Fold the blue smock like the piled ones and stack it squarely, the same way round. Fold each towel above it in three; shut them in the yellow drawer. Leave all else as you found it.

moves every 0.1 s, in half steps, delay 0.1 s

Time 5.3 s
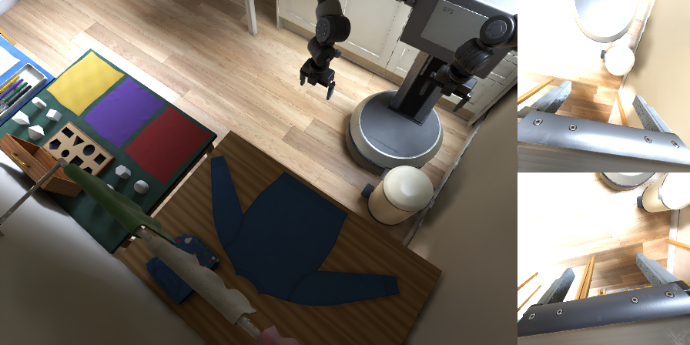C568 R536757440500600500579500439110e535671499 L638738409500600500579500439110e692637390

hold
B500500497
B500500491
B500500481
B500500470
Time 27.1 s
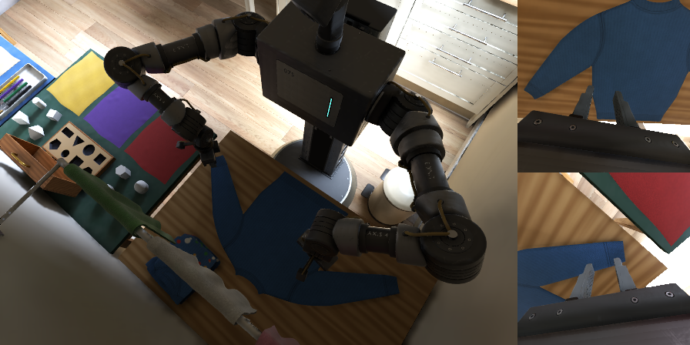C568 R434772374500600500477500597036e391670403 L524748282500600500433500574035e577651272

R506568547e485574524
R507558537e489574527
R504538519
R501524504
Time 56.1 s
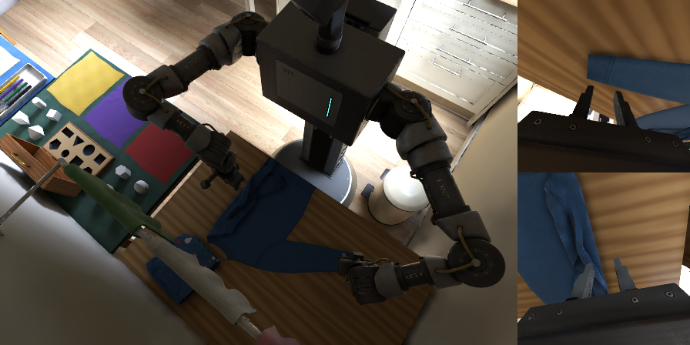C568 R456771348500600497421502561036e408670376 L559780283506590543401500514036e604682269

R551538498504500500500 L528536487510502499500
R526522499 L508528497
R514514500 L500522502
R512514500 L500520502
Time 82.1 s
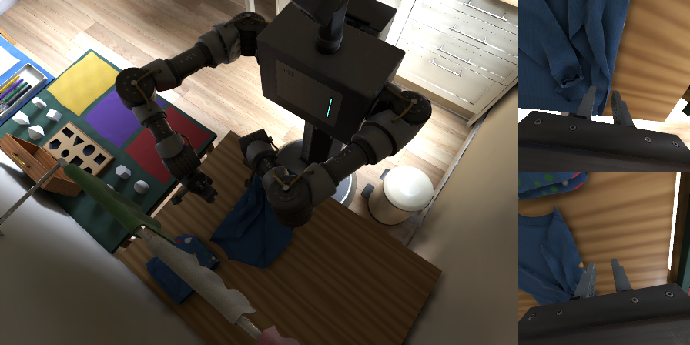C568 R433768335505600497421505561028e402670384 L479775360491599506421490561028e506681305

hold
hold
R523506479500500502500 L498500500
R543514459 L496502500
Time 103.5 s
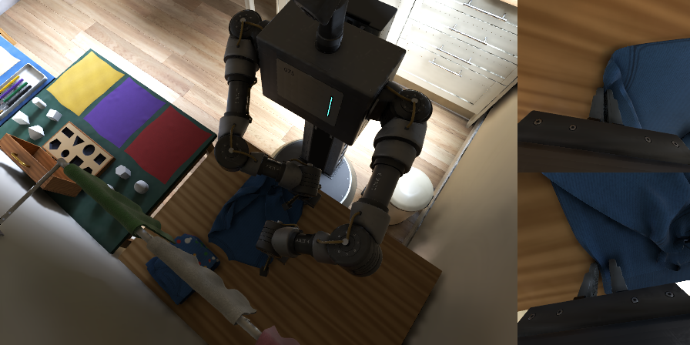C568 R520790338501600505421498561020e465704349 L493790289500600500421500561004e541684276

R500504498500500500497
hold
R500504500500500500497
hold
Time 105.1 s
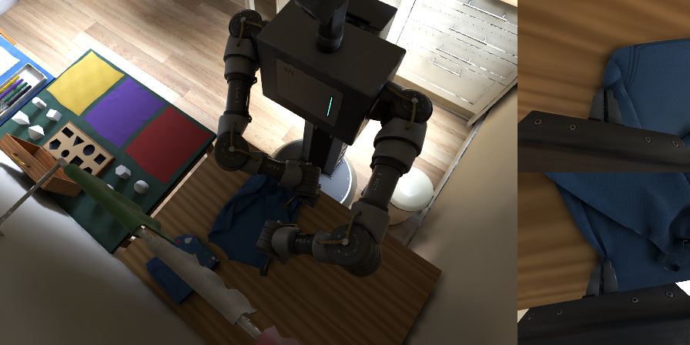C568 R520790338502600505421499561003e463701348 L493790289500600500421500561004e540683276

R489464511484502482500 L486456512495500493500
R482468516484500480500 L473454523493500493500
R473472521483500478500 L457454535491500493500
R467474526483500476500 L446454542489500493500e427466549
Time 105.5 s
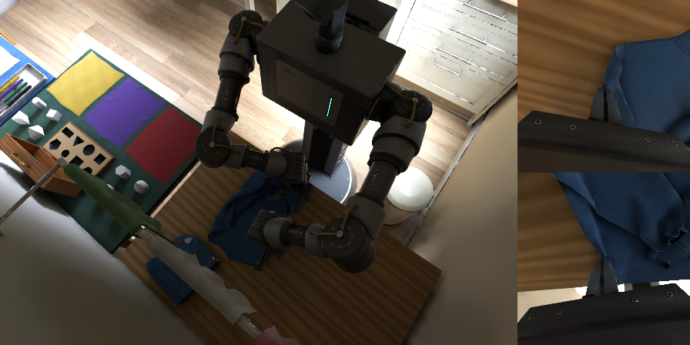C568 R518783340515599493422516560003e450698351 L490781291504600496421506561003e535677279

R464474528483500476500 L444458543489500493500e429466554
R464486530483500476500 L442478545489500493500
R466498530481500475500 L444500545489500493500
R464506528481502475500 L442514545487500492500
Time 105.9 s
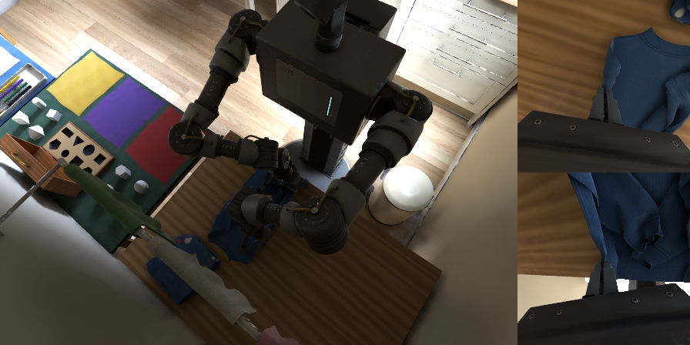C568 R511778345531593481426536557003e430701361 L479773300509599488421515560003e520671289

R465506526483502478500 L444516543487500494500
R475510519484500480500 L455520535489500495500
R489514511488500482500 L473522523490500497500
R498516504490500485500 L482524514490500497500
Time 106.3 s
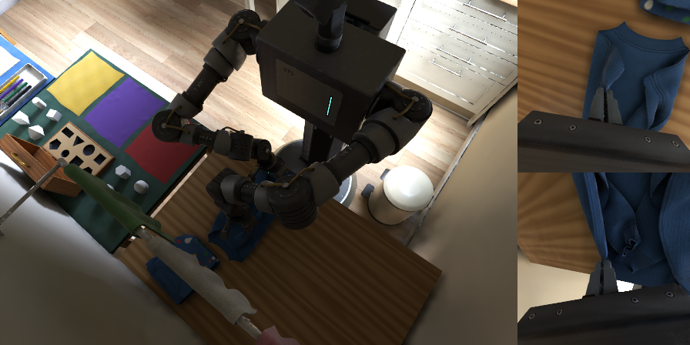C568 R504779350545584470434554552003e412714381 L468776308514597480422524558003e506676304

R500518500490500487500 L487524510490500497500
R500516498491500491500 L491522507493500495500
R502514496493502493500 L498518502495500495500
R507512493495502493500 L504518499497500496500
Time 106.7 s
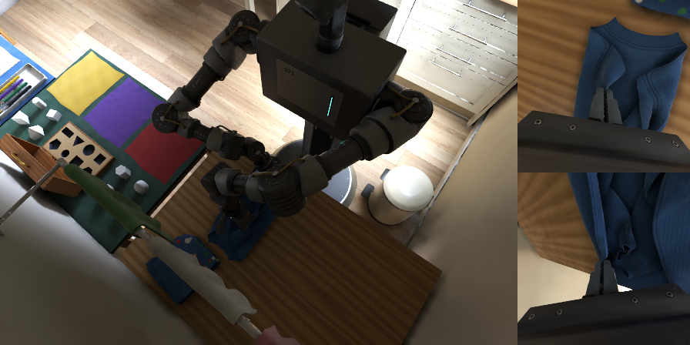C568 R504783351552578464439563548003e407724394 L465781311517595474423529557003e501681312

R511514493495500493500 L507518495496500498500
hold
hold
R500500500 L500500502
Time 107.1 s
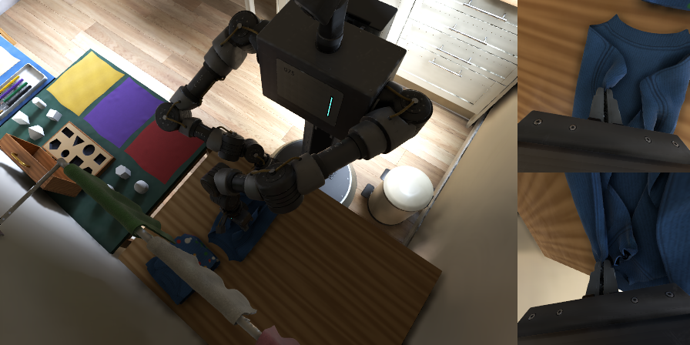C568 R505785349555574462442567546003e407728399 L466784310519594472424532556003e499684315

hold
hold
hold
hold
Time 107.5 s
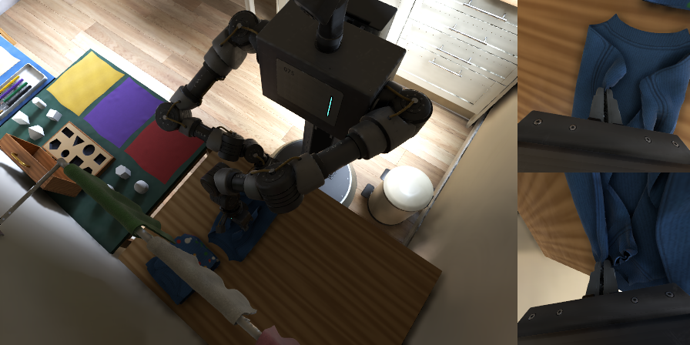C568 R505785349555574462442567546003e407728399 L466784310519594472424532556003e499684315

hold
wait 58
R498500504 L498502502
R495500505 L493504505502500500500
R493500507 L491506507
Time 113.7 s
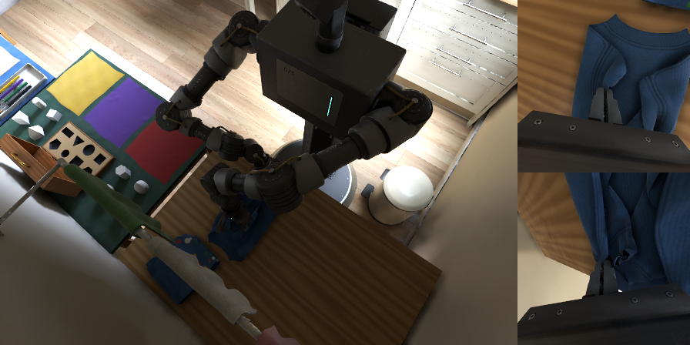C568 R505785350555574462442567546003e407728399 L465784310519594472424532556003e499684315

R491500507 L491504507502500502500
hold
hold
L500500500
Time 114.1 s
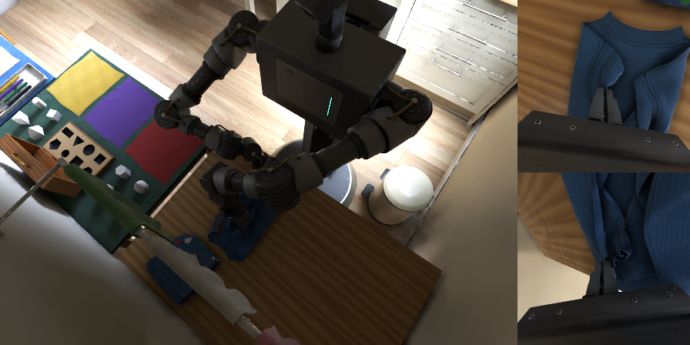C568 R503785351555574462442567546003e406728401 L464785312518595473423531556003e499685316

hold
hold
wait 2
R500500502
R498500502
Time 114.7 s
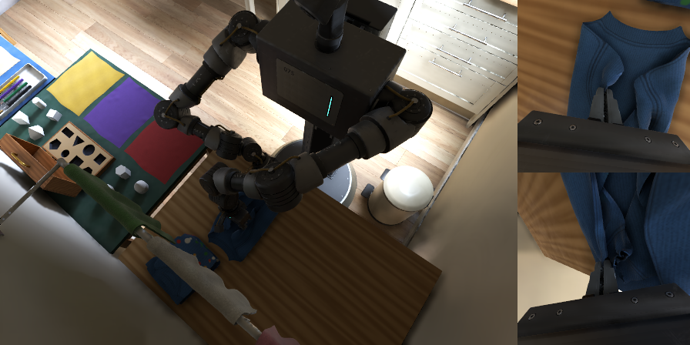C568 R503785351555574462442567546003e406728401 L464785312518595473423531556003e499685316

hold
hold
hold
R500500500500500500527 L500500500500500500527
hold
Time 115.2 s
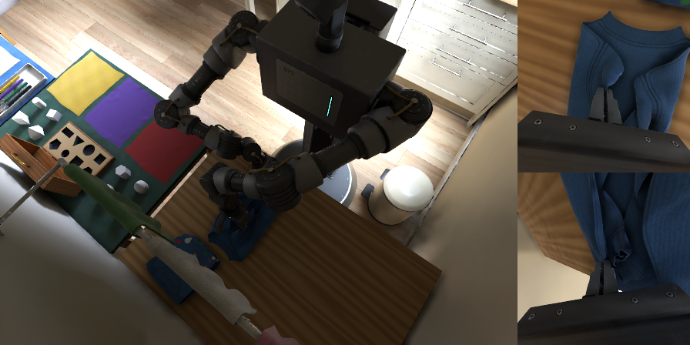C568 R503785351555574462442567546003e406728402 L464785312518595473423531556003e499685316

hold
hold
hold
hold
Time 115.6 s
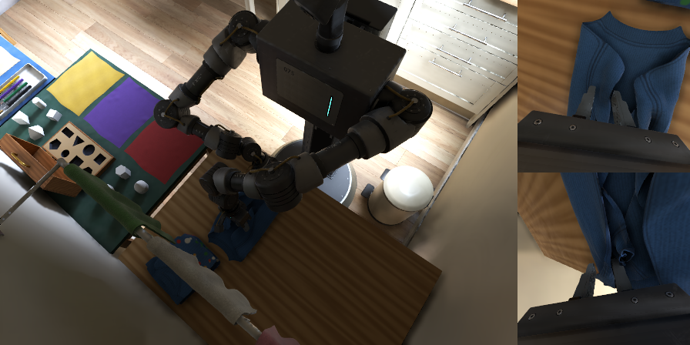C568 R503785351555574462442567546029e406728402 L464785312518595473423531556030e499685316

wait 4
R495498505502500502500 L496500503502500502500
R484496512503500504500 L489498509503500504500
R475494519505500507500 L482498514507502509500
R473494521507500509500 L480498516507502511500
R473484519509500511500 L482490514509500511500
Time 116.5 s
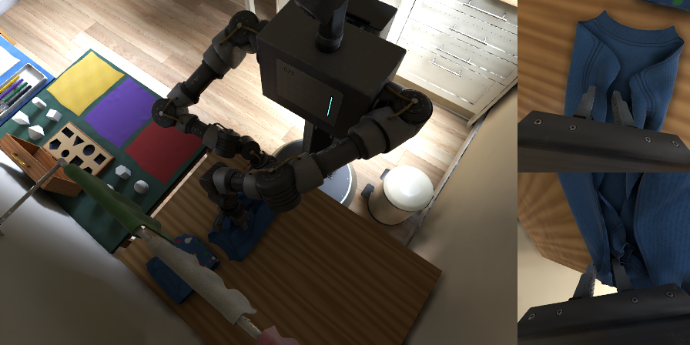C568 R500785353553576463440565547030e404726402 L462785313515596475423527557030e499684315

R470466516514500516500e492422438 L489472509511500511500
R466450514517498522500 L498456502513500512500
R464444512519498525500 L500452500515502512500
R453452504517500522500 L511458489513502512500e539460448
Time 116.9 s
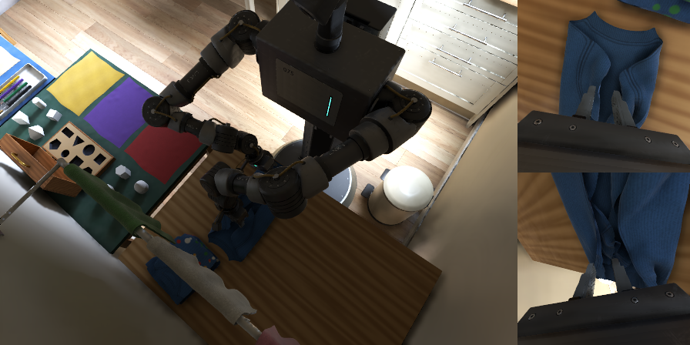C568 R495780356547583468435556552030e402712392 L459782315508598481421518559030e503680309

R432468494512500520500 L528470469509500511500
R413478485508500515500 L540476455507500509500
R410484481506500513500 L545480447509500509500
R408484478504502513500 L547480445509500509500
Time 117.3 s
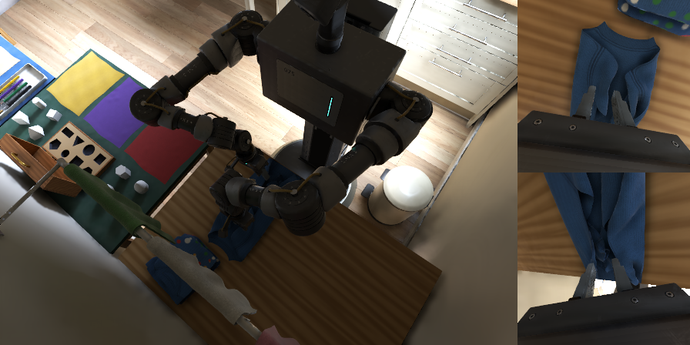C568 R481771356533592477427540556030e401695387 L464773310499599489421507560030e512674297

R412484479504500515500 L549480444507500509500
R414484479504500515500e478452528 L549480446507502509500
R412484481504500513500e487454525 L549480446507502509500
R410484481504502513500e487460525 L549480446507500509500
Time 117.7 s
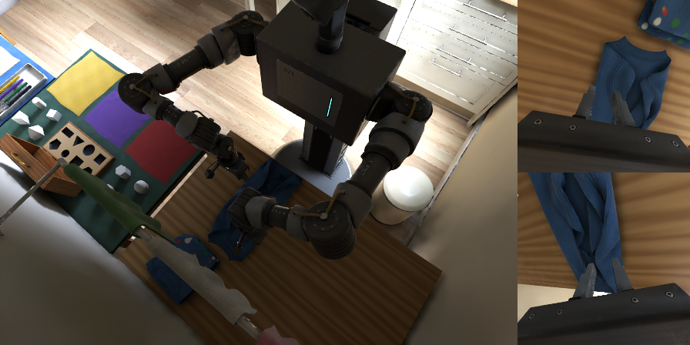C568 R463768352524595480424531558030e395686394 L474769299493600494421498561030e528670284

R410484481506502513500e491470521 L547480445507500509500
R412484481506500515500 L549480448507500507500
R412482479504500515500 L547480447507500507500
R429488485503500510500 L540484457505500507500
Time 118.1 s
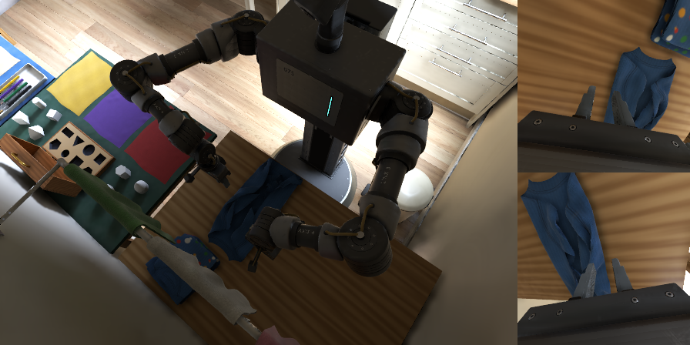C568 R445765348516597484422522559030e393679399 L483765288487599499421490561030e545668275

R463492491 L521492478503500504500
R490498499
hold
L498500500
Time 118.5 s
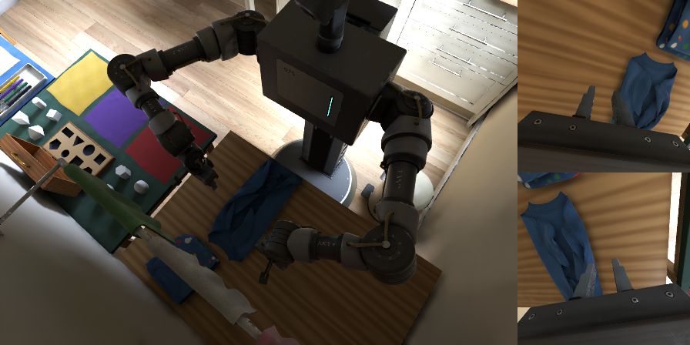C568 R436763345511598485422518559030e392676401 L489763283483599502422486561030e554667271

R502500500500502500506 L500500500500498500506
R506502499502514498500 L501504510504488500500
R512506500502524496500 L501508524506478499500
R514508500503530494500 L502510531508470499500
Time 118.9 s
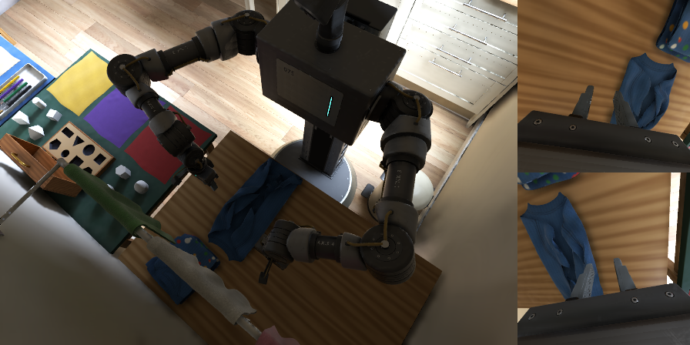C568 R436763346511598485424518562036e392676400 L488763283483599502420485558036e554668271

R514508500503530492500 L500510534508468499500e494508501
R512506498503532492500 L502510532510468499500
R514506498505532493500 L500510532510470499500
R514506498505532495500 L502510531510470499500
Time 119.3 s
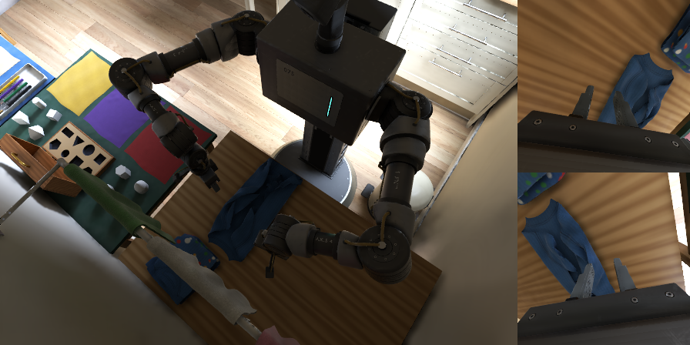C568 R439765345513598485440520577036e392679400 L488765290483599504409483539036e553670272

R514506498503530494500 L502510531508470499500
R512506500503530492500e500504498 L502510532508468499500
R512506501503530492500 L500510532508470499500
R512506500503530492500 L500510532508470499500
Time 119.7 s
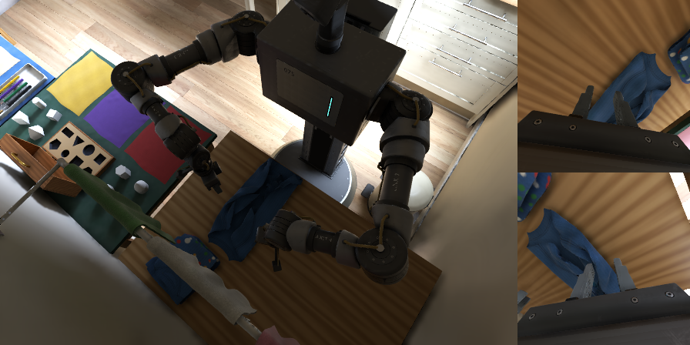C568 R442766345514598485459520589036e393681398 L489768296483598507403482517036e552673271

R514508500503532492500 L502512532510470499500
R514508498503532492500 L502510531510468499500
R514508500505530495500 L500510528510468499500
R512508498505530495500 L501510526508470497500
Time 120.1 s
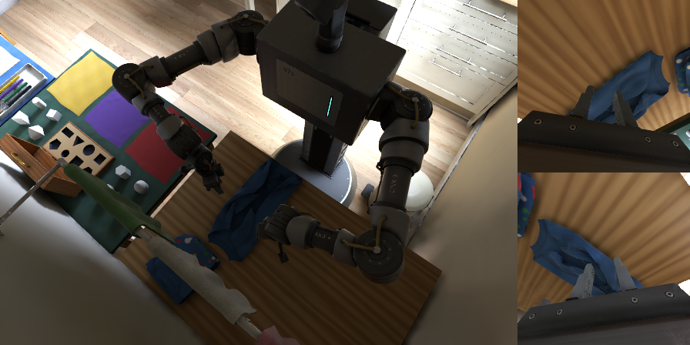C568 R444767345516597484481519596036e393683398 L489770302482598509402482495036e552677271

R512510498505530493500 L501510522508470497500
R510514497505530491500 L501510522508470497500
R510514497505530493500 L501512520510470497500
R511514495505530493500 L500510520510470497500e496512501
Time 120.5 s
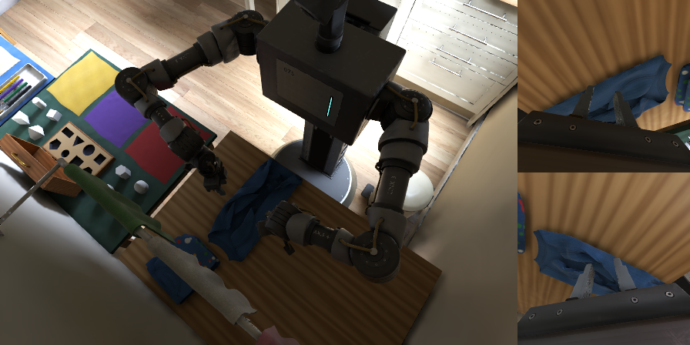C568 R447770344517597484502516599036e394686397 L489772307481598511405485472036e551681272

R513512496507530493500 L501510520508470497500e496510501
R510512497507530493500 L501510520508470497500e496510501
R510512497505530493500 L501510520508470497500e498518502
R510514497505530493500 L500510520510470497500e502520500
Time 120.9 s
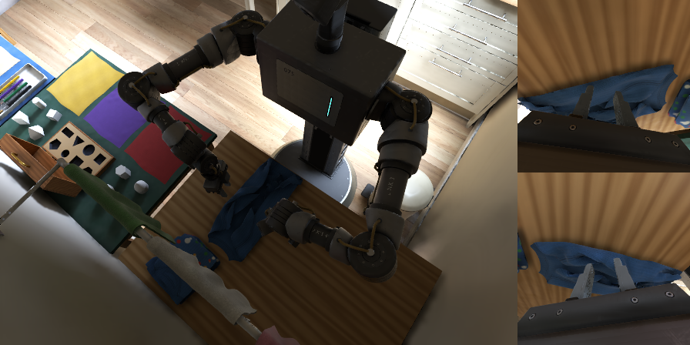C568 R449772344518597484521512597036e395689396 L489774311481597513412489454036e550683272

R513514496505530493500 L500510520510470497500e502518500
R512514498505532493500 L501512520508470497500
R511512495505530493500 L501510520508470497500
R510514497505530491500 L501510520508470497500
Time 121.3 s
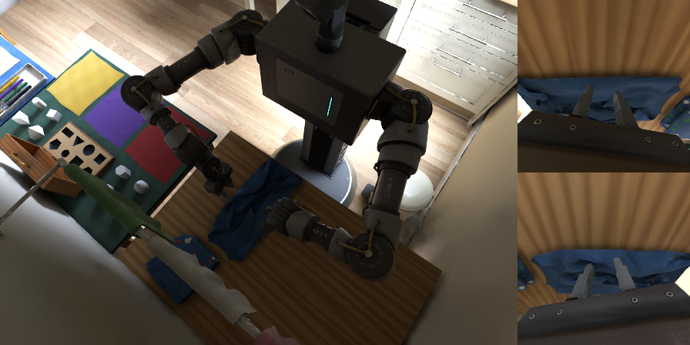C568 R451775343520597484545506589036e395692395 L489776315479597515425495434036e550687272

R513514496505528493500 L500512518508472497500
R515522494505518495500 L496520514506482499500
R515528490502506498500e512516483 L495528509
R516534488 L495532505
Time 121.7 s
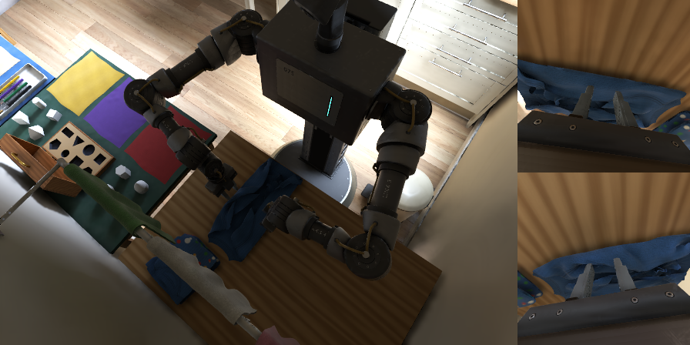C568 R453778342522596483560501580036e396696394 L489778319478596517438500422036e550691273

R518532486 L493532505
R518534488 L493532505
R516530488 L494530503
R511520493 L498520504
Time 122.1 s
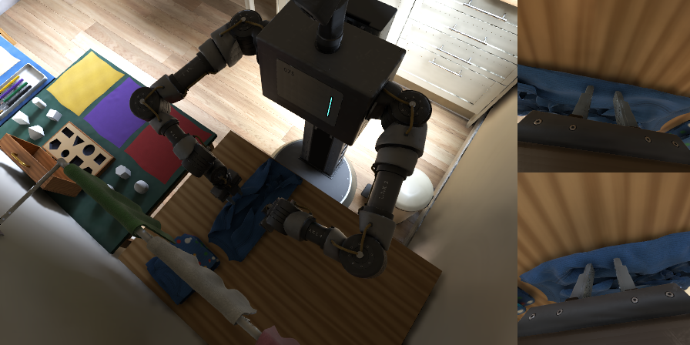C568 R457785339522596483561500579036e399701391 L488786320478596517439500421036e548696274

R504508497
hold
L500502500
hold
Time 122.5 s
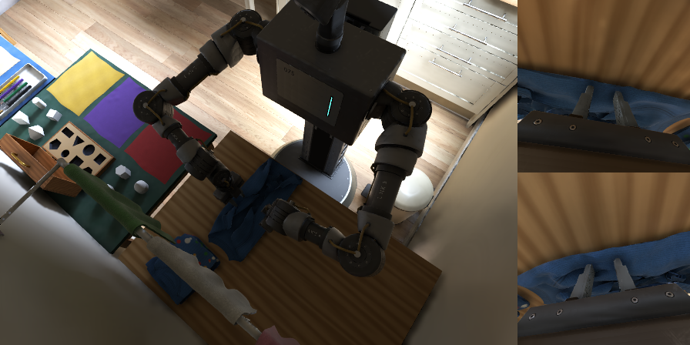C568 R458788338522596483561500579036e401703390 L487788321478596517439500421036e548698274

hold
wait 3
R493466491502500502504 L491468489498500498504
R483434478 L481440475e486444496
R469440454501500504500 L464444453496500498500
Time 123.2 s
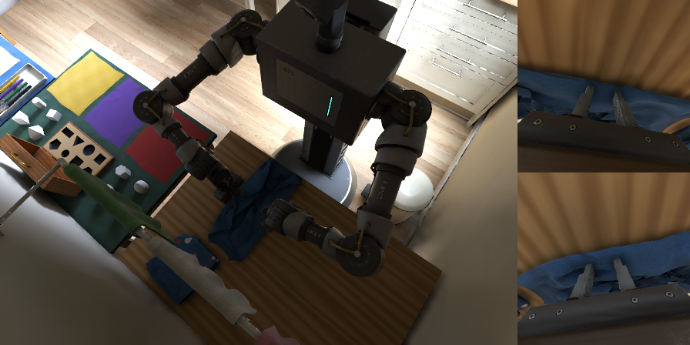C568 R458786338521596484561500579040e401701389 L487786320479596517439500421036e548697274

R457472438 L451474437
R451492427504500502500 L442492428499500496500
R449498427504500502500e523478465 L443498426499500496500
R451496425501500504500 L441496426496500498500
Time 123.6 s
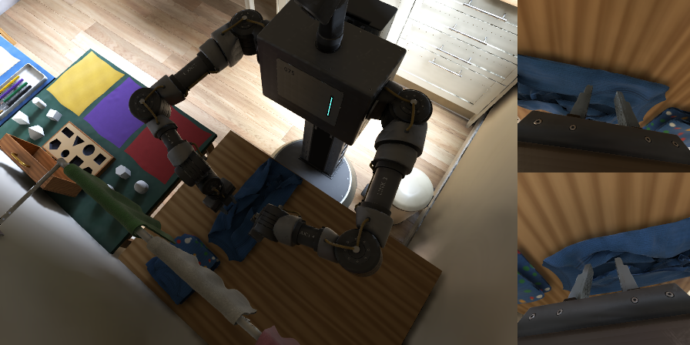C568 R450778327520597485561500579040e402694384 L478779309480597515439500421040e543689275

R451494427501502504500 L442496428496498498500
R451494427501502504500 L442496428496500498500
R450498429501500504500 L444500431496500498500e446492531
R459518440 L453516440e450500532
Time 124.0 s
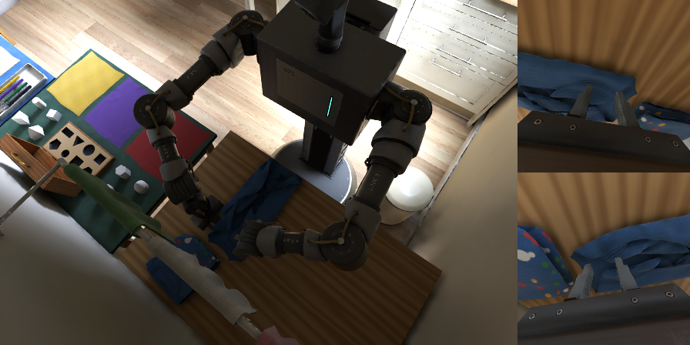C568 R440777312517598487561500579040e409690375 L466778294483598514439500421040e535687279

R469536456 L467532458
R485542478 L485536478
R495534493 L495530493
R500528500 L500524500
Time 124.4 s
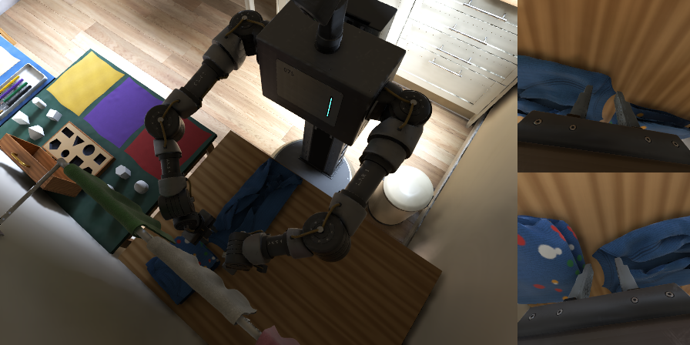C568 R434783302517598488561500579040e417693368 L459783285484598513439500421040e526690285

R500526502 L500524500
R500526500 L500524500
R500524500 L500524500
R502518500 L500514500
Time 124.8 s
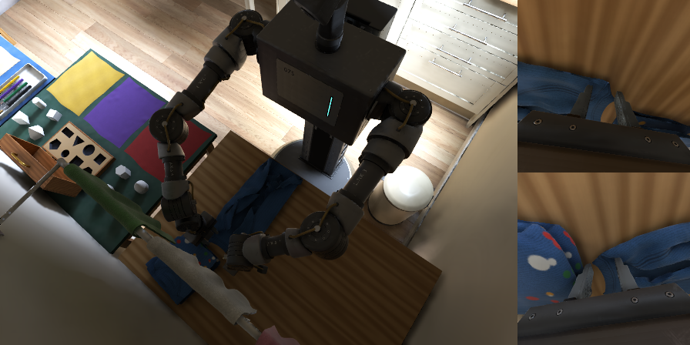C568 R434788302516598487561500579040e418697368 L459788285483598513439500421040e525693286

hold
hold
hold
hold
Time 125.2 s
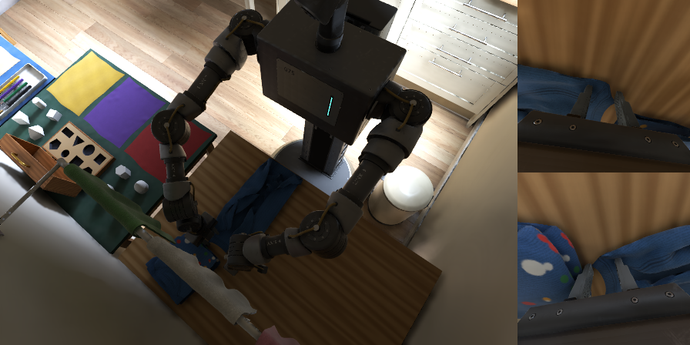C568 R434789302516598487561500579039e419698368 L459789285483598512439500421040e525694286

R500506500504500497500 L502506500504500497500
R500506500509500493500 L500504500509502493500
L500504500
hold
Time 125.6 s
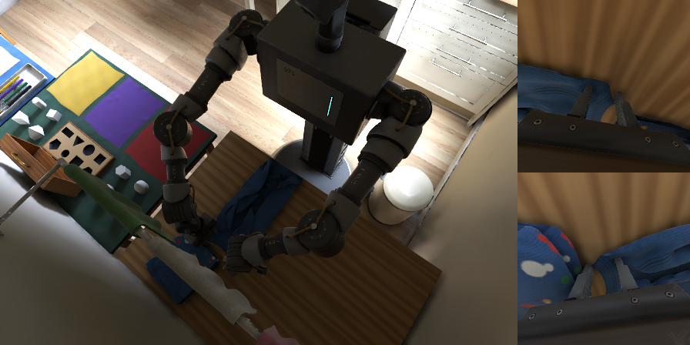C568 R434790302519598490561496579040e421698366 L459790285485598515439503421040e523695288

hold
hold
hold
R500502500500500500497 L500502500500500500497
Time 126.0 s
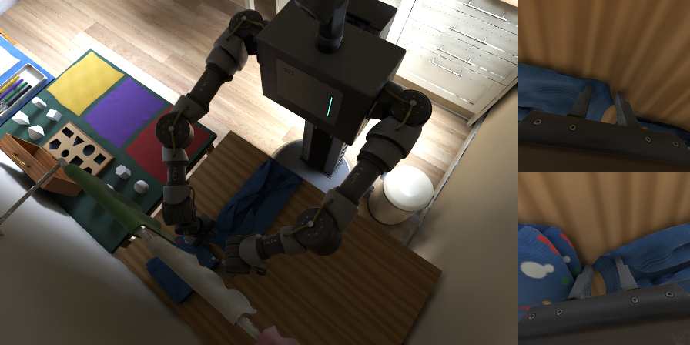C568 R434790302519598491561495579040e422698365 L459790285486598516438505421040e522695289

hold
L500500500500500500497
R500502500500500500497
R500502500500500500497 L500502500500500500497
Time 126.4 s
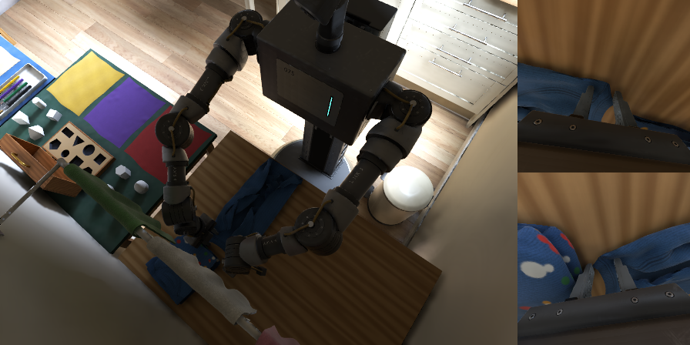C568 R434790302519598491561495579035e422698365 L459790285486598516439505421034e522695289

R500502500500500500497
R500502500500500500497 L500502500500500500497
R500502500500500500497
R500502500500500500497 L500502500500500500497
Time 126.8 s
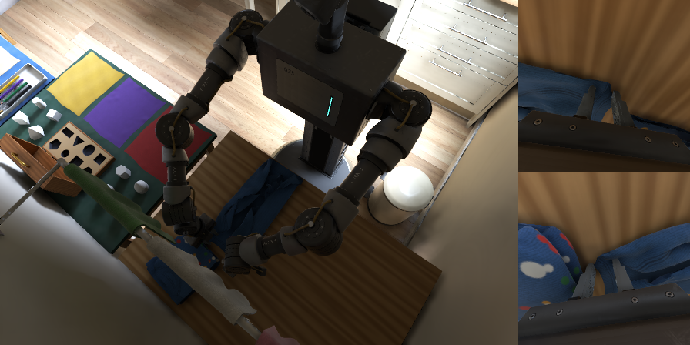C568 R434790302520598492561495579030e422698365 L459790285486598517439505421029e522695289

R500502500500500500497
R498502500500500500497 L498502498500500500497
R498502500500500500497
R498502500500500500497 L498502500500500500497
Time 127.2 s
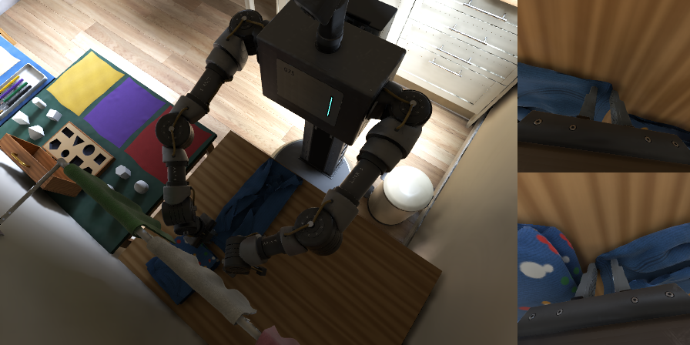C568 R434790303520598492561494579024e422698365 L459790284486598517439505421023e522695289

R500502498498500500497 L500502500
R500502498498500502497 L500502500500500500497
R500502500500500502497
L498502500500500500497
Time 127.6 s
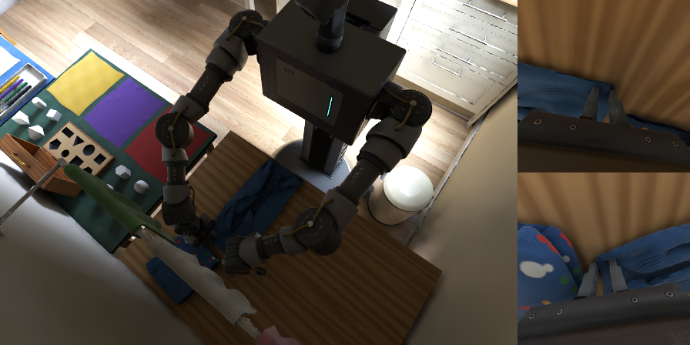C568 R434790302520598491561495579021e422698365 L459790285487598517439505421018e522695289

R498502500500500500497
L500502498500500500497
R498502500500500500497
L500502498500500500497
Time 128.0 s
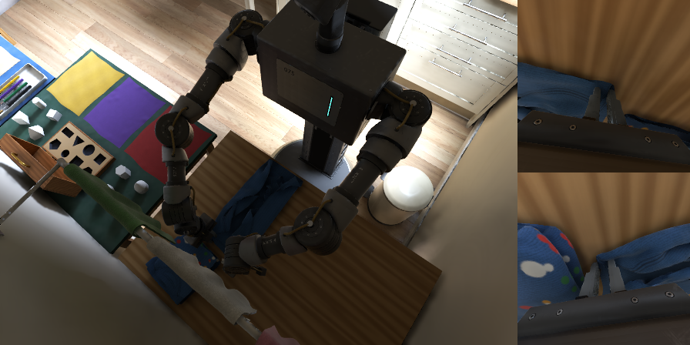C568 R434789302519598491561495579017e422698365 L459790285487598517439505421012e522695289

R500504500500500500497
L498502500500500500497
R500502500500500500497 L498502500
L498502500500500500497
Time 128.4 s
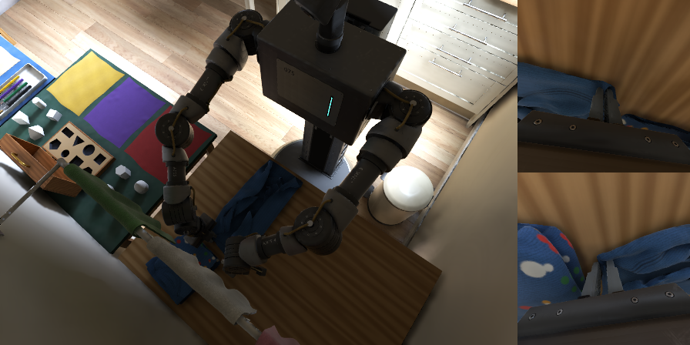C568 R434790303519598491561495579009e422698365 L459790285487598517439505421004e522695289

R498504500500500500497 L500502498
hold
hold
hold
L500502500498500500507
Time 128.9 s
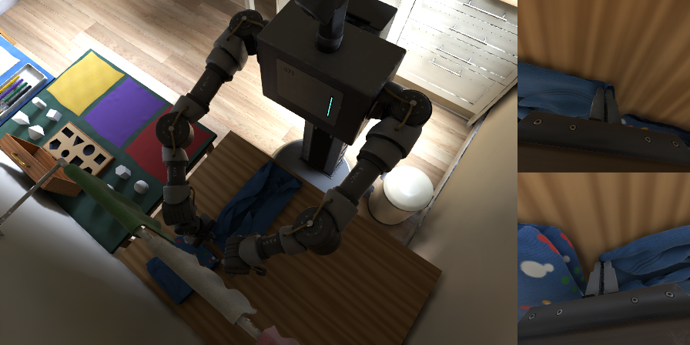C568 R434790302519598491561495579004e422698365 L459790285487598517438505421002e522695289

R500504500500500500497 L500502500498500500504
hold
hold
R500504500500500500504
hold
